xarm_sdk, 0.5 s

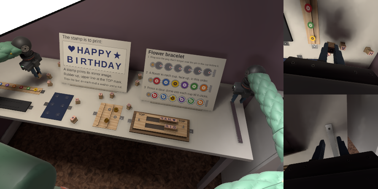R 840 -666 867, 0 0 -100, 12 -99 0, 36. L 723 498 879, 0 0 -100, 99 -12 0, 17. Camera 58 -281 1724, 62 13 -78, 24 -97 3
right.set_servo_cartesian([840.0, -665.7, 867.2, -179.9, -0.2, 7.0])
right.set_gripper_position(276)
left.set_servo_cartesian([722.9, 497.6, 879.1, 179.9, 0.0, 83.0])
left.set_gripper_position(130)

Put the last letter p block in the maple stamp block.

right.set_servo_cartesian([840.6, -666.1, 866.3, -179.9, -0.2, 7.0])
left.set_servo_cartesian([707.2, 378.3, 886.2, 179.9, -0.2, 84.0])
left.set_gripper_position(0)
